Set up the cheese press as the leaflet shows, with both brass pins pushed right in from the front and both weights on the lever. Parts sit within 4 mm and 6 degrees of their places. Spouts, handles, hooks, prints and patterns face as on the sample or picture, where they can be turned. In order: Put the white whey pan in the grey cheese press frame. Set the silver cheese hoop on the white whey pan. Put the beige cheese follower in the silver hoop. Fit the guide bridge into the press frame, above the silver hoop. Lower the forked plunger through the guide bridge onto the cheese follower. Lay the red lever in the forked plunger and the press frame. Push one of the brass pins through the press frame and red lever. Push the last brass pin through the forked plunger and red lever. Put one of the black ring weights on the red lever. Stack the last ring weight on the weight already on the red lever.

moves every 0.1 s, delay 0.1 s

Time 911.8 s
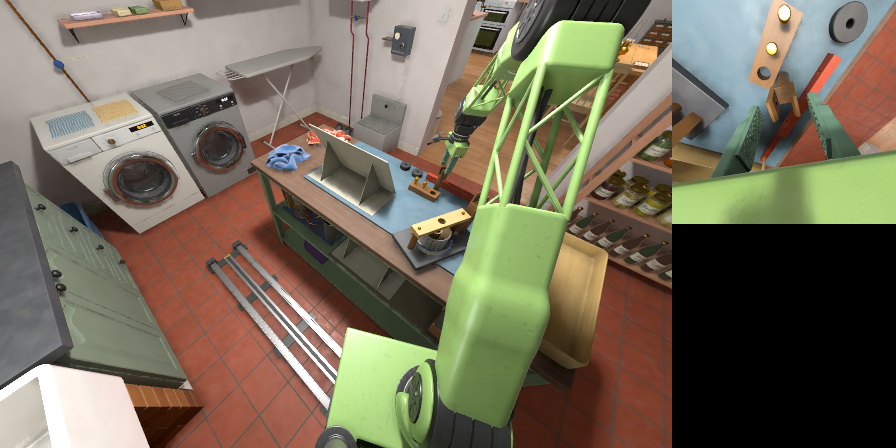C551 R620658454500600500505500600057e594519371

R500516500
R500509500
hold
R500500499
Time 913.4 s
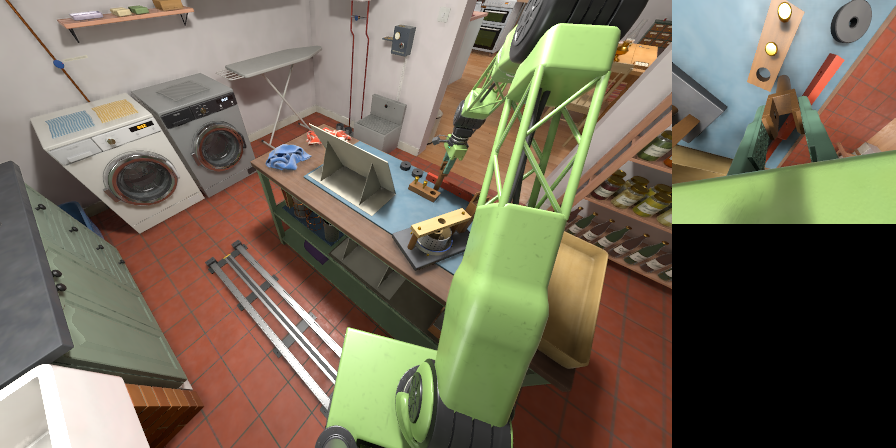C551 R620655453500600501505500600036e593517369

R494466483499496500500
R490465469500494500500
R487466461500493500500
R486469459500492500500
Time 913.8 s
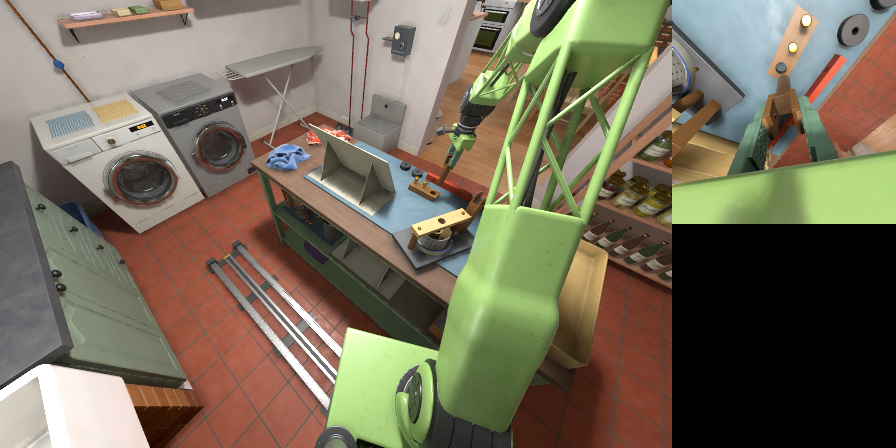C551 R616640442500600500497500600036e589503356

R485471457500492500500
R484471455499493500500
R484475455499493500500
R484478454499493500500
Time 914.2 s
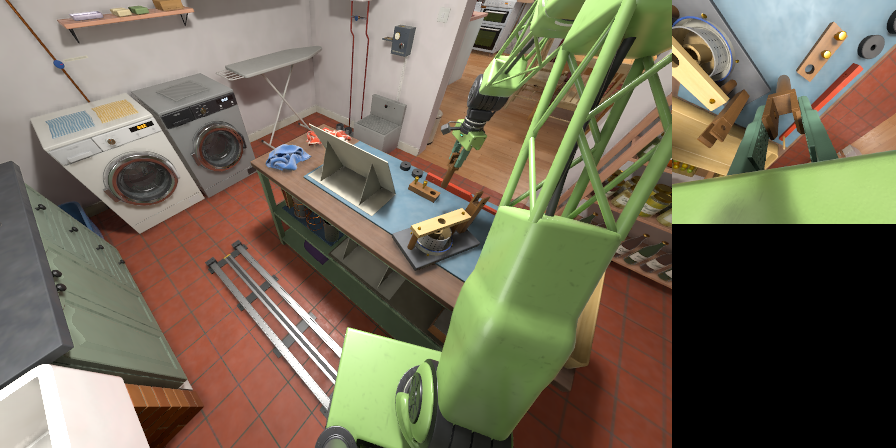C551 R609627422500600501485499599036e583489338

R484481452500492500500
R483485451500492501500
R483490450499493501500
R483494450499493500500
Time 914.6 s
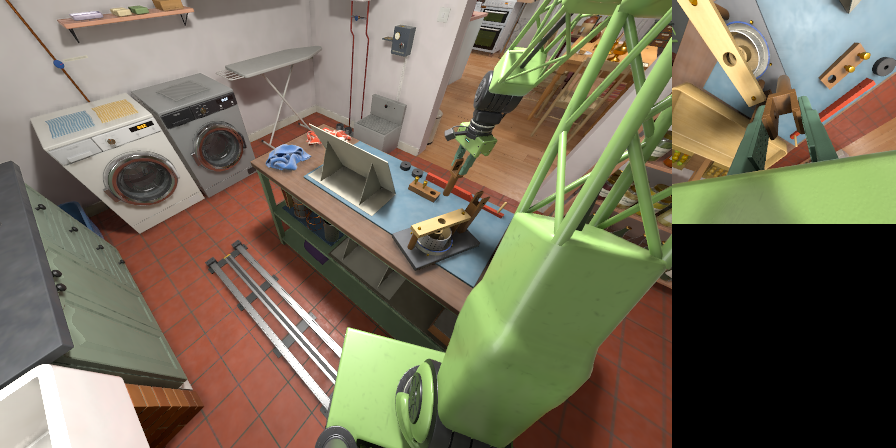C551 R602621400500600501474499597036e577478319

R483499451499493500500
R484503454499493500500
R489508466500495500500
R493511479500496501500
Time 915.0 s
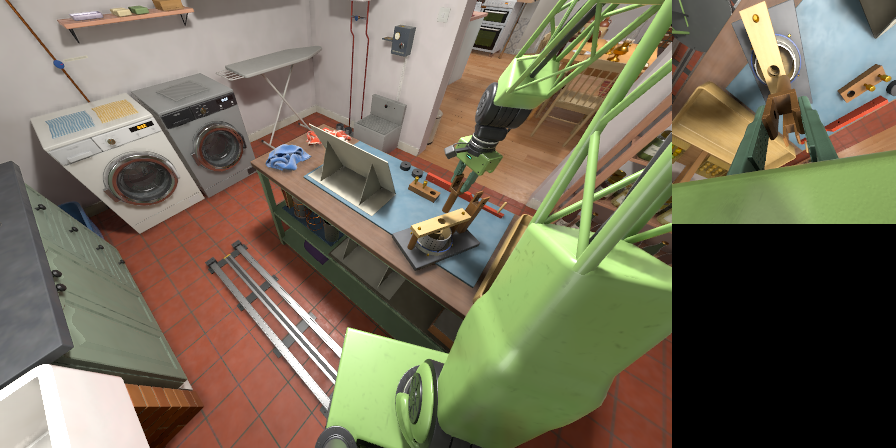C551 R595622381500600501465499594036e573473307

R497509491
hold
hold
hold
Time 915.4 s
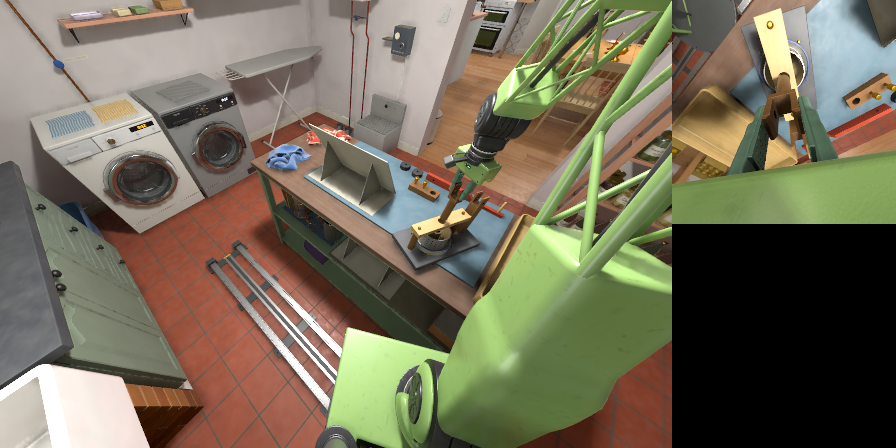C551 R594624378499600501463499593036e573473306

hold
hold
R500505500500500499500
R499510500
R499512500
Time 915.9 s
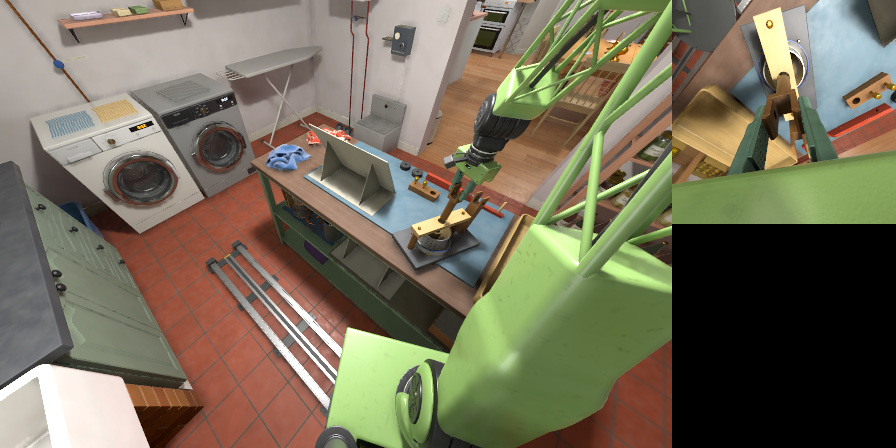C551 R594626378500600501463500593036e573473308

R500512500
R500514500
R500517500
R500519500
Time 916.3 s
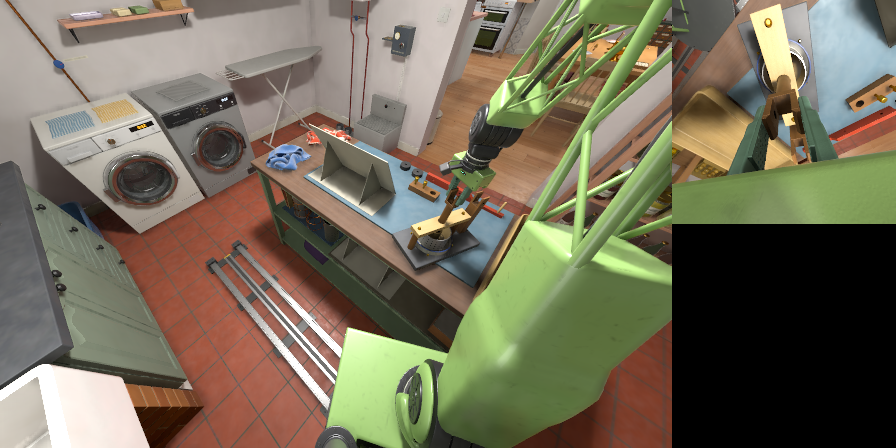C551 R594632378500600501463500593036e575476314

R500520500
R500521500
R500520500
R500516500
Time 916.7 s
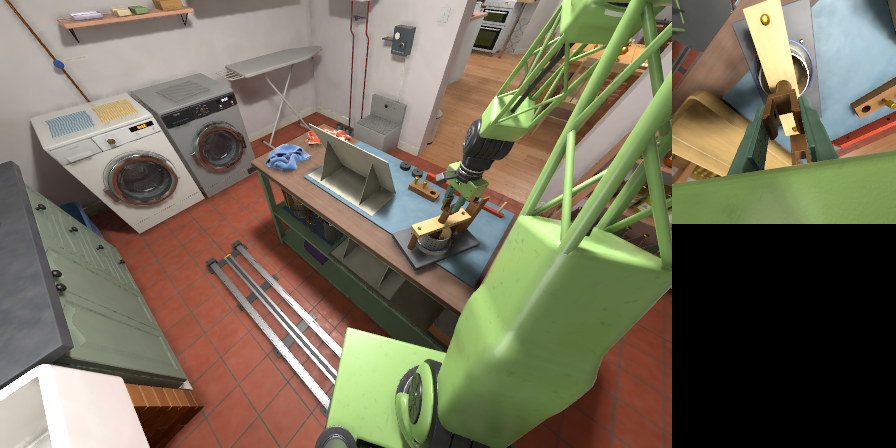C551 R594641378500600500463500593036e577479322

R500511500
R500506500
hold
hold
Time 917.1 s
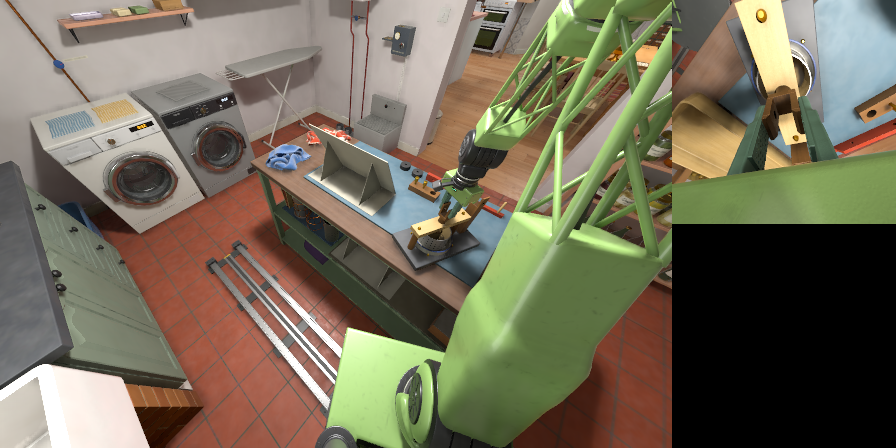C551 R594645378500600500463500593036e578481324

R500500500500500500514
hold
hold
hold
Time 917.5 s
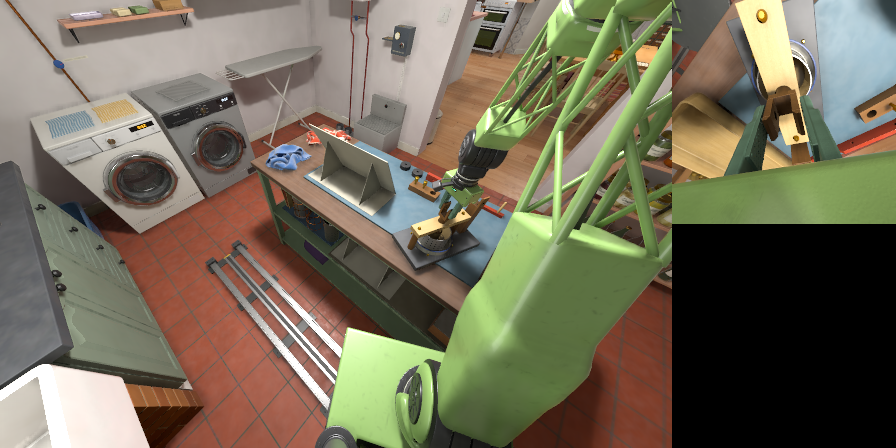C551 R594645378500600501463500593050e578481324

R500493500
R500482500
R501473501500501500500
R503468504500503500500
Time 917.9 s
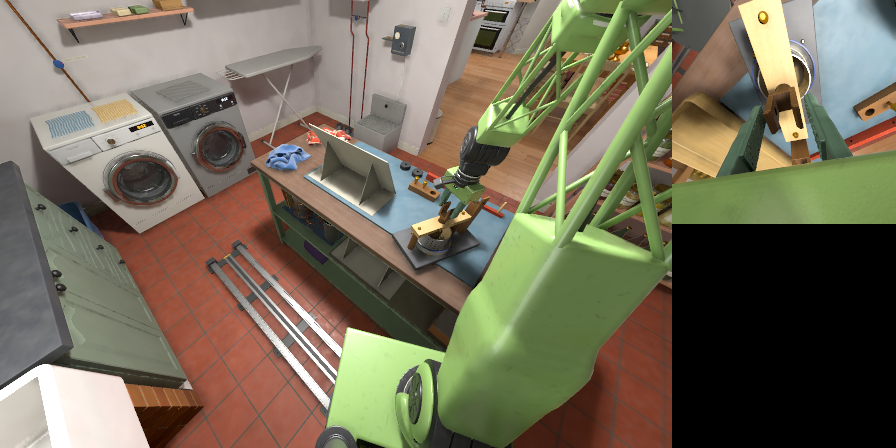C551 R594640378500600501463500593050e576478318

R510473515500507500488
R520485530500512500500
R527497542499516500500
R529503544499517500500
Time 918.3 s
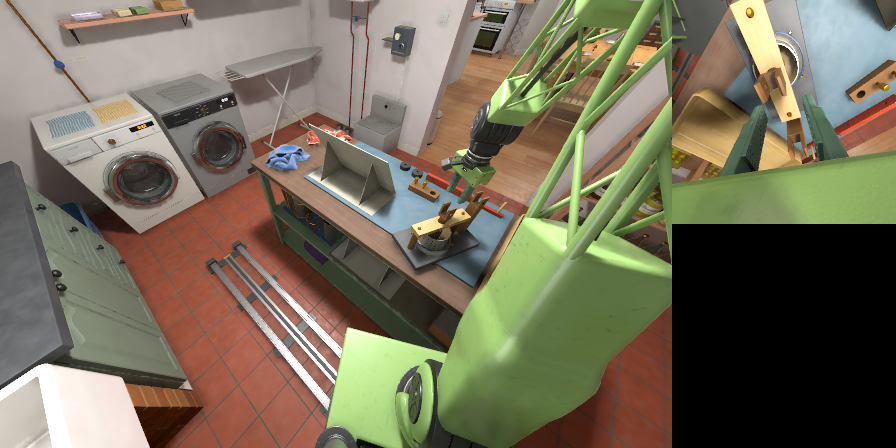C551 R601630388500600500477500597038e579479320

R529506543500517500500
R529509544501518500500
R528511544501518500500
R528514543500517500500
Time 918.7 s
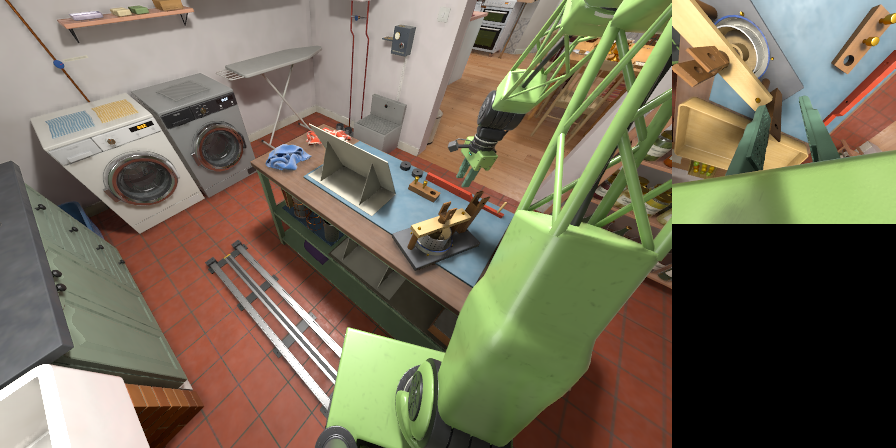C551 R613633408500600500504500600038e587488334

R529517542500517499500
R528520541501518499500
R526522540501518500500
R525525539500517500500
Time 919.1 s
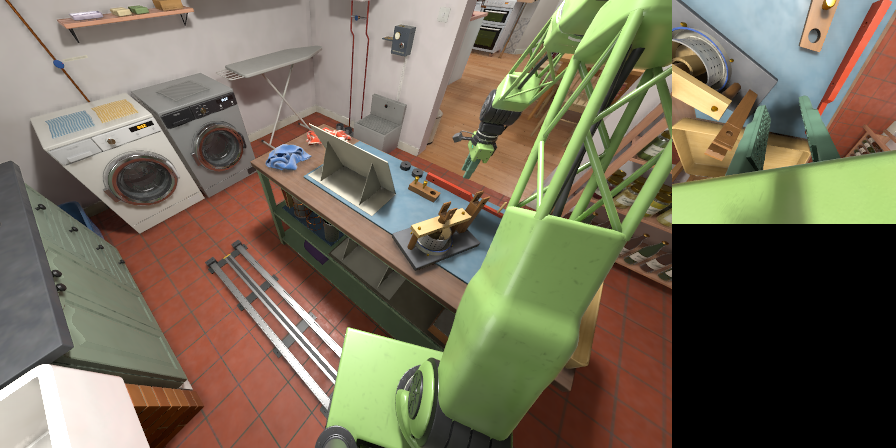C551 R626641426500600500531500595038e596501350

R525528539501517499500
R525529538501517499500
R524530535501517500500
R522531533501517500500
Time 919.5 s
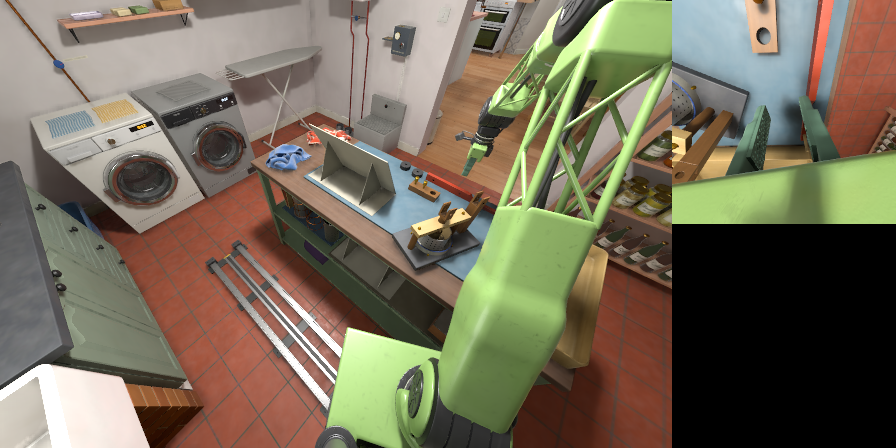C551 R637653443500600499555500584038e604516365

R517529527500514500500
R511525518500510500500
R505516509501507499500
R502506503
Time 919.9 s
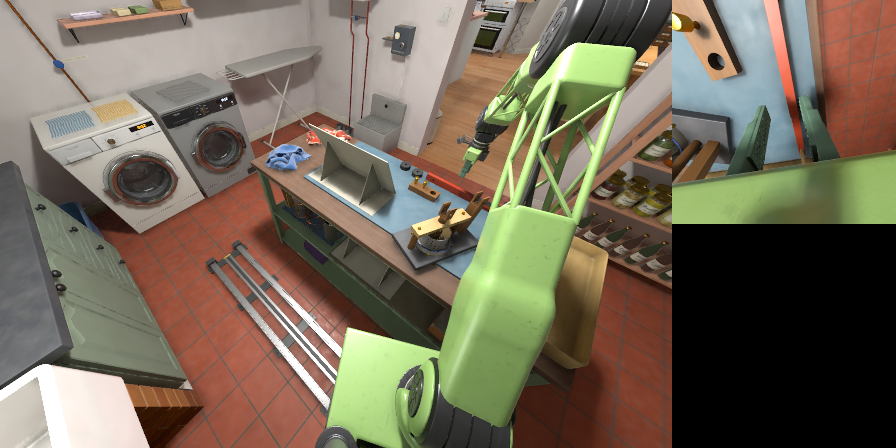C551 R644665453500600499570501571038e609527373

R500501500
hold
hold
R499510500
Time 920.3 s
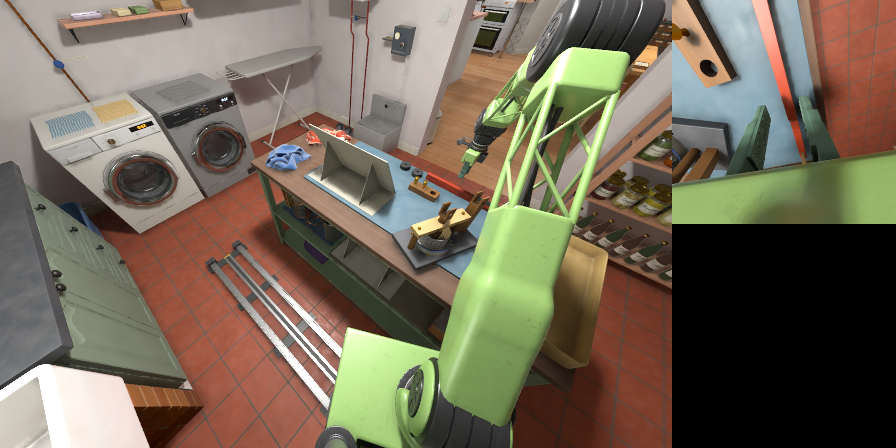C551 R644666454500600500571500570038e609527373

R499520500
R500527501500499501500
R500528501
R500526500
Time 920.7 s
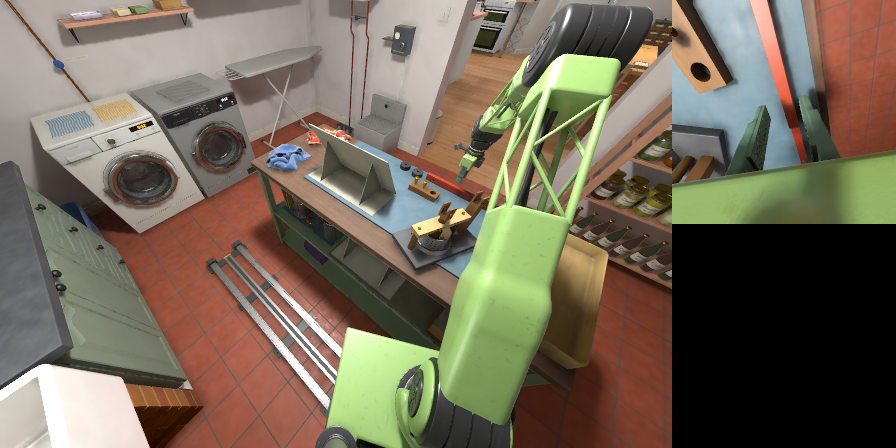C551 R644675454500600500570500571038e611533377

R499523500
R500520500
R500521500
R500519500
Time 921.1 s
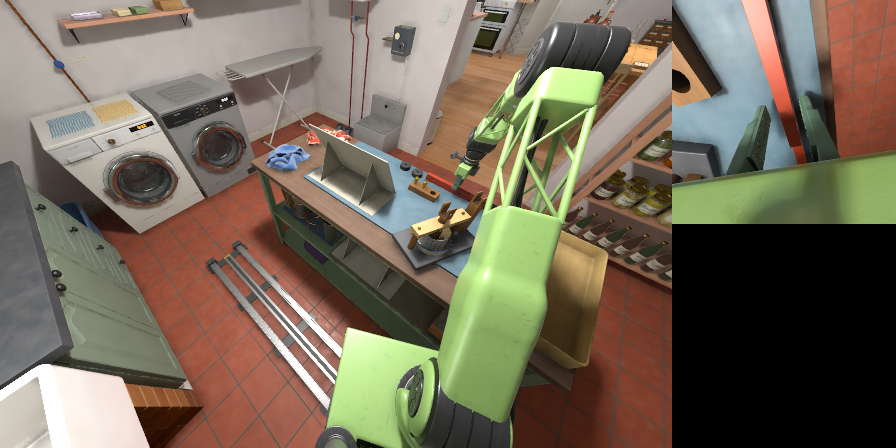C551 R644685454500600500570500571038e612539381

R500515500
R500509500
R500503500
hold
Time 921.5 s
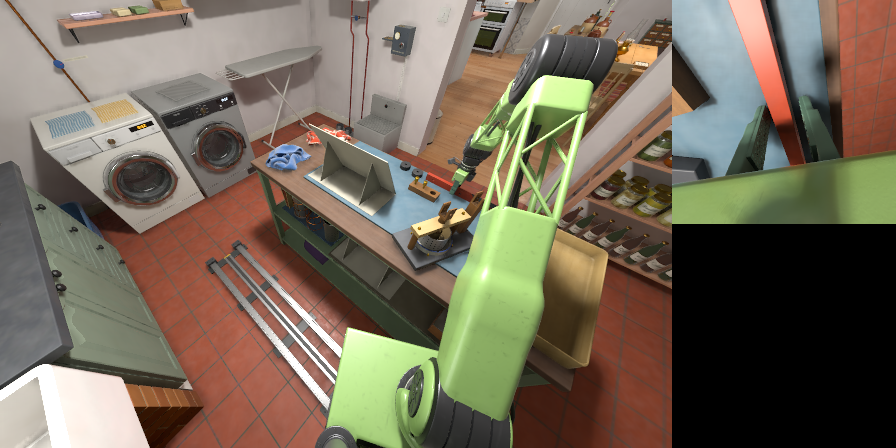C551 R644691454500600500570500571038e613542383

R500500500500500500471
hold
hold
hold
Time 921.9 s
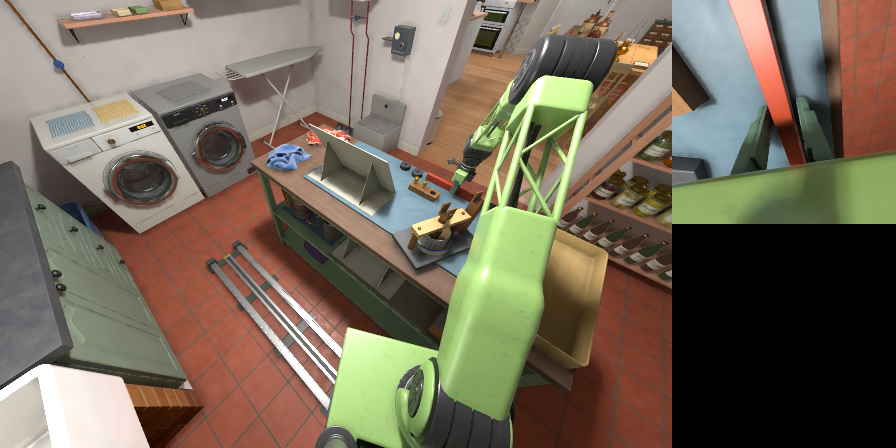C551 R644691454500600500570500571019e613542383

hold
hold
hold
hold
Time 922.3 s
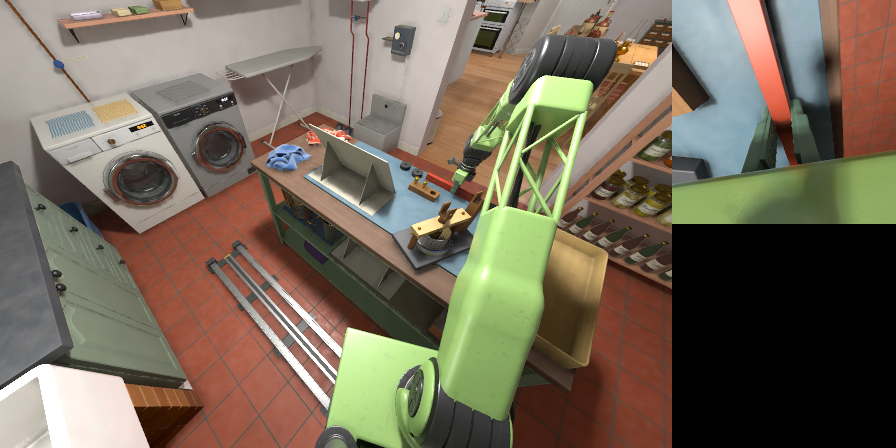C551 R644691454500600500570500571017e613542383

R500489500
R500477500500501500500
R500467498500507500500
R500464497500513500500
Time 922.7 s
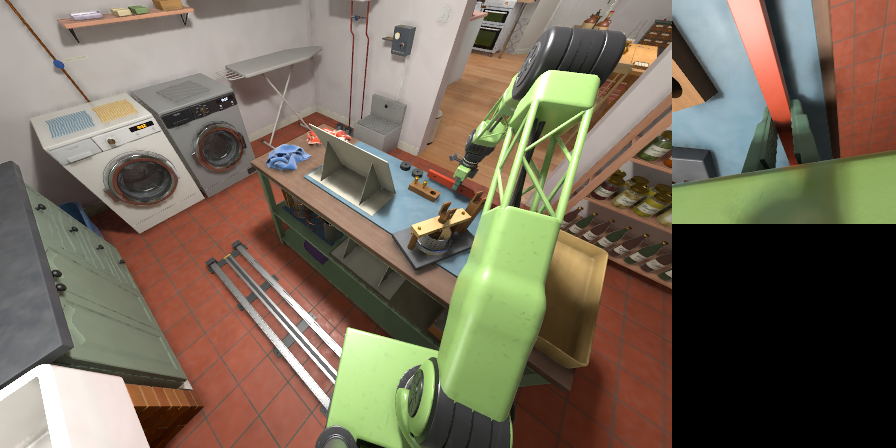C551 R644682454500600500574500568017e612536379

R500461495500516500500
R501460492500517500500
R501462488500517500500
R501463484499518500500
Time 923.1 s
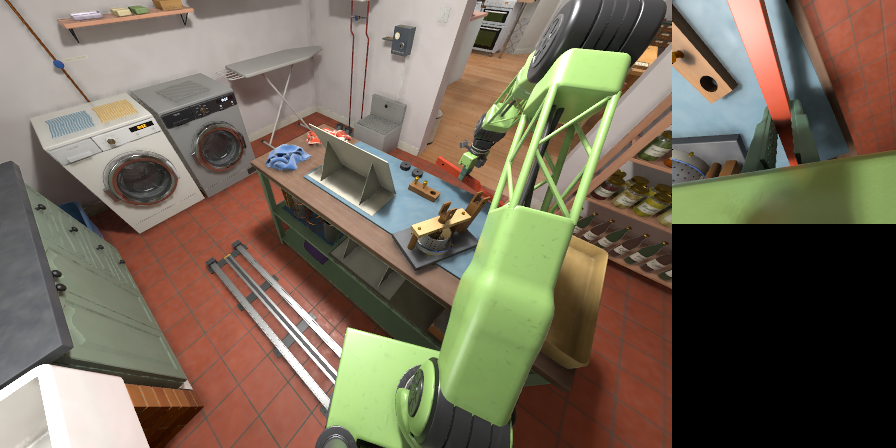C551 R644665450500600501589500546017e609525371

R501464481499518500500
R501466478500517500500
R502468474500517500500
R502471472500517500500
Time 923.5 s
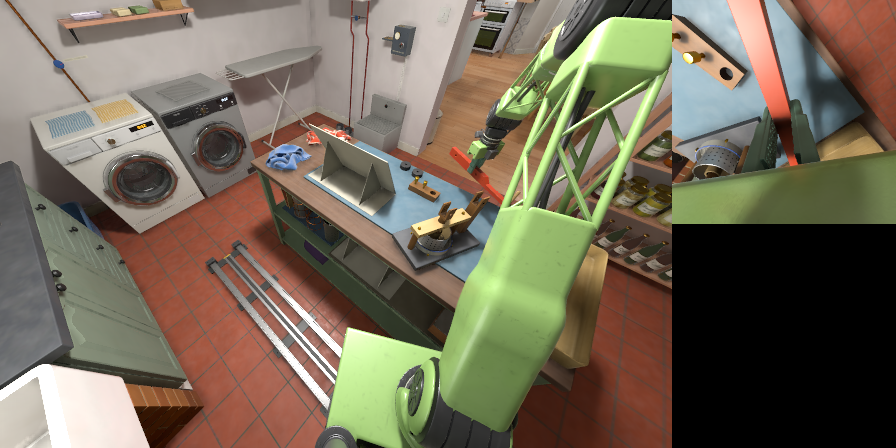C551 R645650440500600501598500520017e607512360

R501474471500517500500
R501474469499517500500
R502475468499518500500
R501475468500518500500
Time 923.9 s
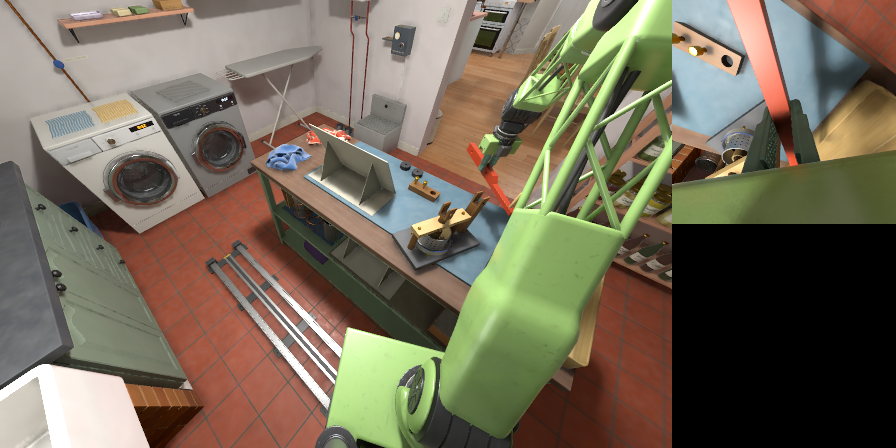C551 R645638427501600501600499493017e605501347

R498476468500517500500
R495477467499517500500
R491480467499517500500
R486482467500517500500
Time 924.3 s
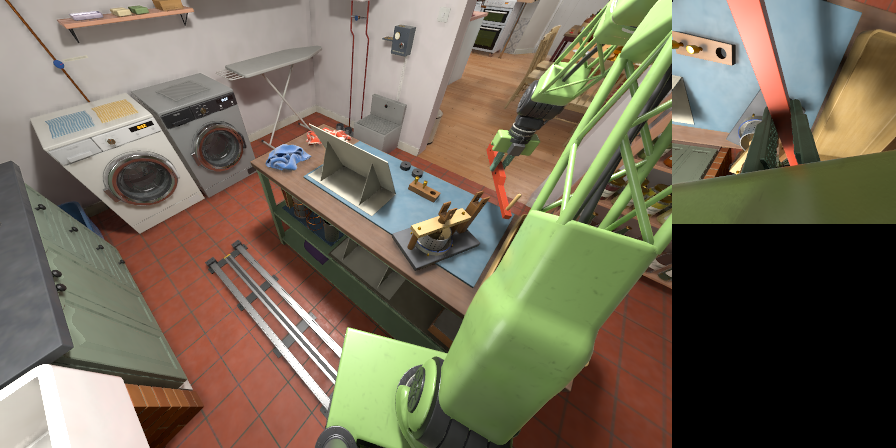C551 R643628412501600500594499466017e601491334

R481485468500517500500
R477489470500517500500
R472493473499517501500
R469497476499518501500
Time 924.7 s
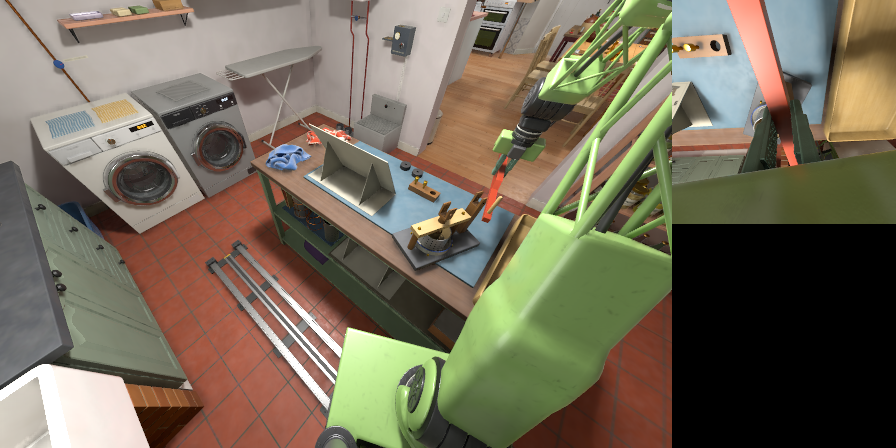C551 R633624399501600501582500442017e593483322

R467501479500518500500
R465503480500517500500
R464504482500517500500
R464506483500517500500
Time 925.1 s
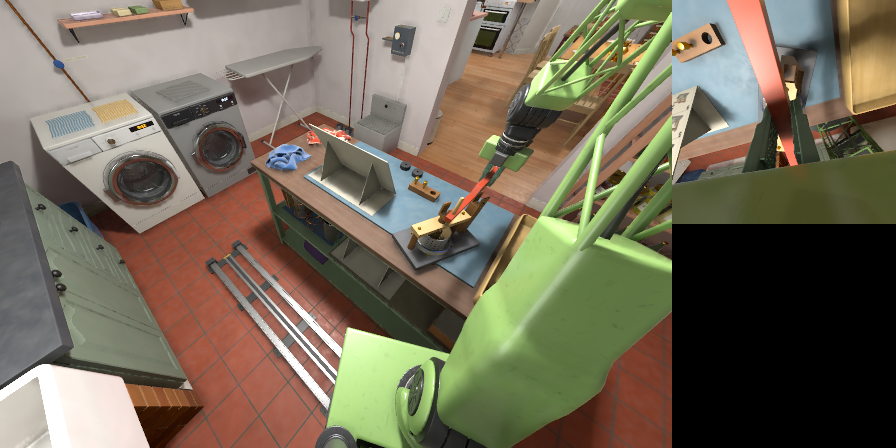C551 R617625390502600501563500422017e584478316

R465508483499517501500
R468511483500517501500
R475513488500514500500
R484512492500510500500
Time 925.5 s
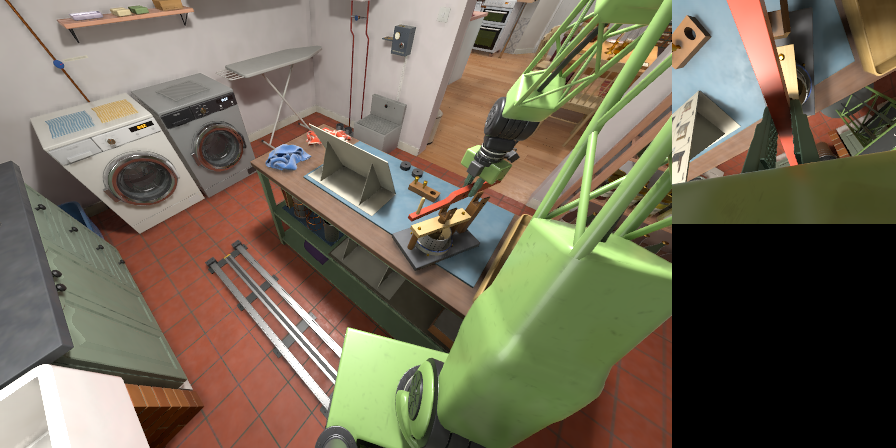C551 R604630383502600500541500409017e579476314

R493508497500505501500
hold
R500500499
R500500500
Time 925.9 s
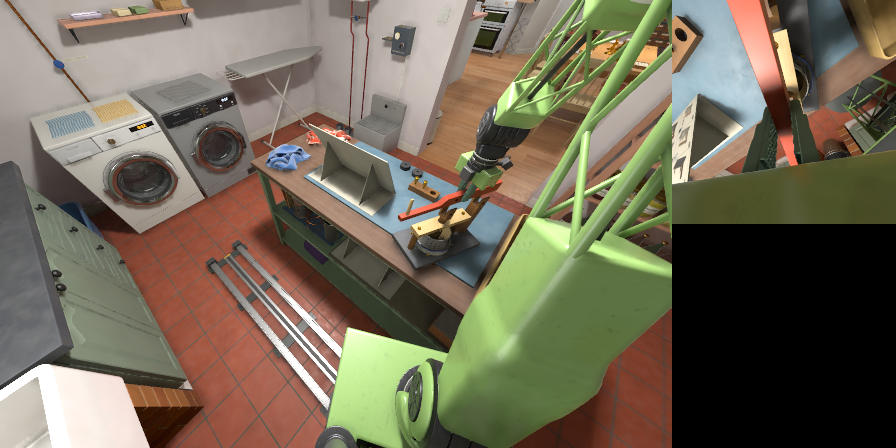C551 R602632382501600500537500407017e578477315

R500500500
R500504500
R500509500
R500511500500501501500
